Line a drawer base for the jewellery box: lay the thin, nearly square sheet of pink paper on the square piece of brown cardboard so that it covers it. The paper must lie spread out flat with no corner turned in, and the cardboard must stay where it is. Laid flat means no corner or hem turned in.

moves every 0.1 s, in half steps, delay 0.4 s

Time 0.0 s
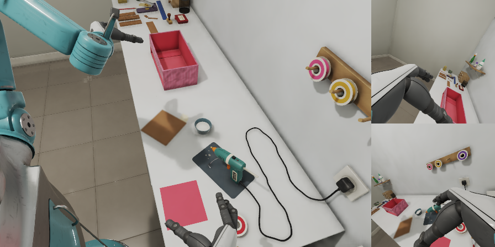C551 R509618289458546578589504545096t515488623i521606624m504606625e489655200 L458587405552544573582500442096t515512623i521394624m504394625e392545377

hold
Lt500502499i500498499
Lt500508497i500491496m500495498
Lt499515492i500485491m500486492
Lt500519487i500478485m500483489
Lt501517487m500484488
Lt502510490i500491491m500491492
Lt500505495i500495495m500492493
Lt498502498
Lt499500500i500499500m500499500
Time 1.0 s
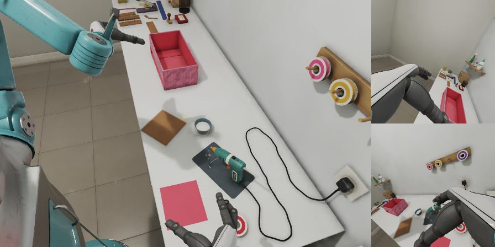C551 R509618289458546578589504545096t515488623i521606624m504606625e489655200 L458587405552544573582500442096t515529613i521378614m504380617e392545377

Lt500496504i500505504m500505504
hold
Lt500495504i500506504m500505504
Lt500496503i500503503
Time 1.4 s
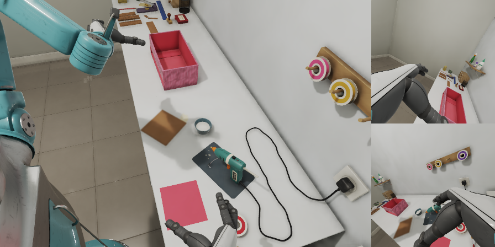C551 R509618289458546578589504545096t515488623i521606624m504606625e489655200 L458587405552544573582500442096t515536607i521371607m504370609e392545377

Lt500499501i500499500m501500500
Lt500495503i500503502m500502501
Lt500500501i500501501m500501501
Lt500498501i500504502m500502501
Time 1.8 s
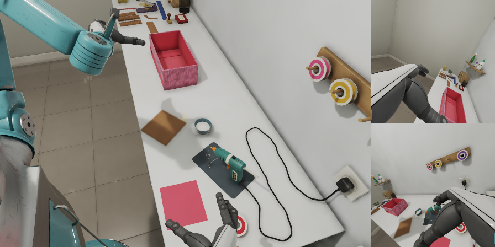C551 R509618289458546578589504545096t515488623i521606624m504606625e489655200 L458587405552544573582500442096t515532611i521376612m504376613e392545377

Lt500493504i500507504m500504502
Lt500500499i500499500m500499500
Lt500502499
Lm500498499
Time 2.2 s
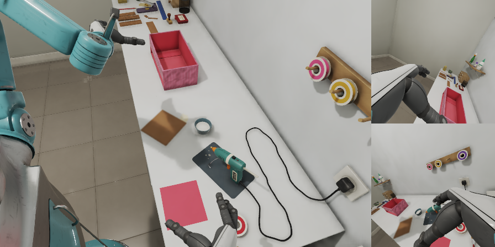C551 R509618289458546578589504545096t515488623i521606624m504606625e489655200 L458587405552544573582500442096t515529614i521378614m504377615e392545377

hold
L500502500
L502512500496502499500
L506528501487504498500
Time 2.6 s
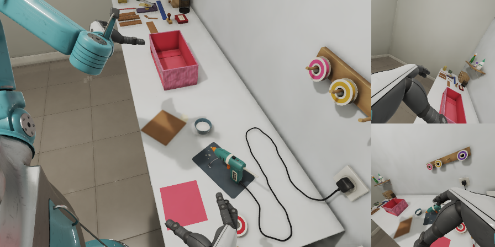C551 R509618289458546578589504545096t515488623i521606624m504606625e489655200 L458587405552544573582500442096t515528614i521378614m504377615e392545377

L510546500477506498500e497516515
L513564496469506495500e497520519
L516580489462508493500e497530527
L519596480454510490500e494540534
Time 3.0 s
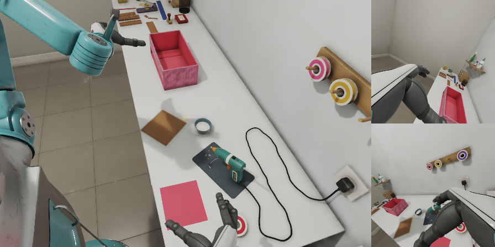C551 R509618289459546578589504545096t515488623i521606624m504606625e489655200 L459589405553547571581497441096t515529613i521377614m504377615e392547379

L525608467445510487500e493548540
L527614448436510485500e493556542
L530616430428510482500e491566542
L533614411421506478500e489574543
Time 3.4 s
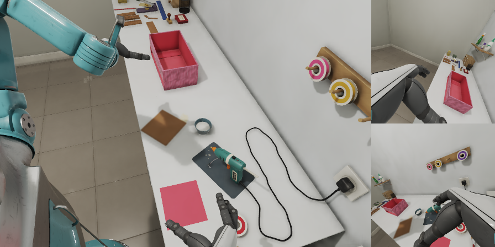C551 R509618289459546578589504545096t515488623i521606624m504606625e489655200 L463607402559561553577477440096t515529613i521377614m504377615e391553384

L536604394414502475500e493582540
L539586377408500472500e492592536
L543562364403496468500e489600532
L546538358397488470500e495608527
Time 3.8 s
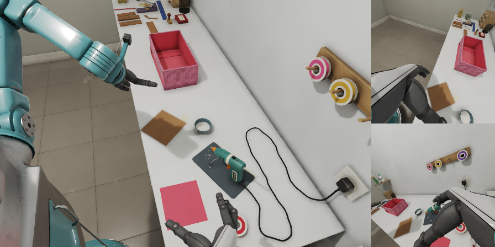C551 R509618289459546578589504545096t515488623i521606624m504606625e489655200 L469631386571569515568440458096t515529613i521377614m504377615e390566393

L549512363393482470500e497616519
L551486375391476471500e494622511
L552462395392470473500
L553450420390462477500
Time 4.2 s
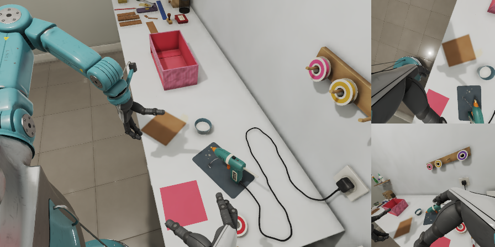C551 R509618289459546578589504545096t515488623i521606624m504606625e489655200 L479645357584548475552415513096t515529613i521377614m504377615e389586400

L552446448389458483500e500620480
L548452475390454489500
L546464498394450497500
L541482515397450502500
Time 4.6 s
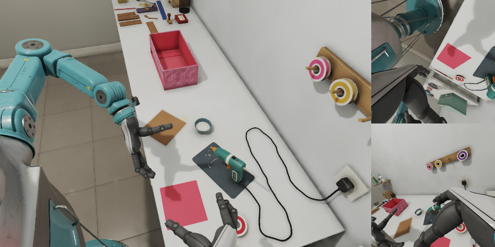C551 R509618289459546578589504545096t515488623i521606624m504606625e489655200 L490637335596507474525447581096t515529613i521377614m504377615e388612400

L535504526402450509500
L526528530407450516500
L516548523412454522500
L508564513417458527500
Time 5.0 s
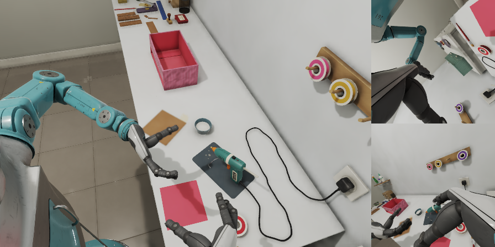C551 R509618289459546578589504545096t515488623i521606624m504606625e489655200 L500629335599497511490521597096t515529613i521377614m504377615e389636392

L500576502424460532500e509570425
L492582487433466534500e512556431
L485580474439470535500e510550431
L482576465445476534500e510544431
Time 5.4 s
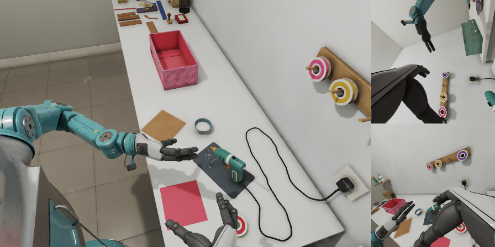C551 R509618289459546578589504545096t515488623i521606624m504606625e489655200 L504639341589528536455570556096t515529613i521377614m504377615e391656377

L478568457451480533500e509536435
L475560454459484532500e510528443
L475550452466488528500e509522450
L478540455472492525500e508518456
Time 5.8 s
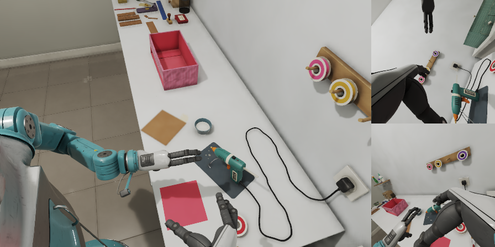C551 R509618289459546578589504545096t515488623i521606624m504606625e489655200 L500658336569565532429570509096t515529613i521377614m504377615e393667362

L481530463477494520500e506514464
L485520470482496515500
L488514480490498512500
L494506489495500507500
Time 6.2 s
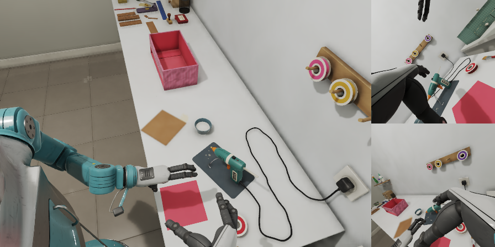C551 R509618289459546578589504545096t515488623i521606624m504606625e489655200 L495670325550585517417553485096t515529613i521377614m504377615e394672351

hold
hold
hold
hold
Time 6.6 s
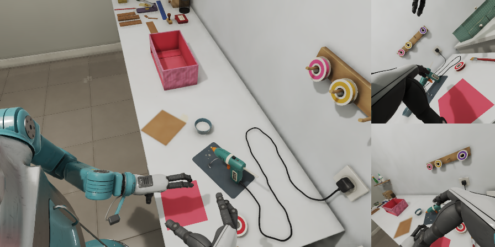C551 R509618289458546578589504545096t515488623i521606624m504606625e489655200 L492673320542590511413544479096t515529613i521377614m504377615e395673347

L511510504499500504500
L521522506496500513500
L530532507495500519500
L532538509494500523500
L532542509493500528500
L530544507493500530500
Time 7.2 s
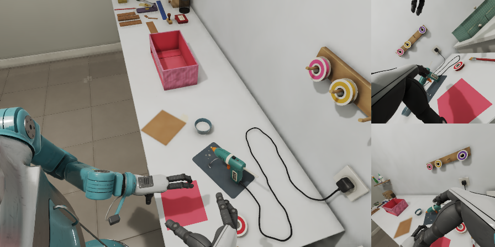C551 R509618289459546578589504545096t515488623i521606624m504606625e489655200 L493675321540591510411541479096t515529613i521377614m504377615e398673347

L525542506493500530500
L519538505493500528500
L513532502494500523500
L508526501495500519500
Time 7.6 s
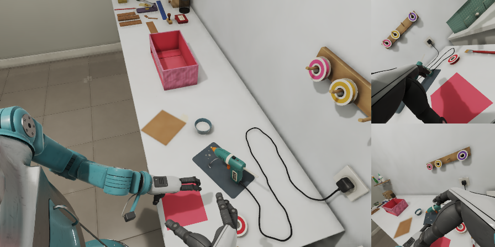C551 R509618289459546578589504545096t515488623i521606624m504606625e489655200 L499683322523597505406523477096t515529613i521377614m504377615e408674345

L502522502
L500522500499500504500
L498522500
L500518500e495498507
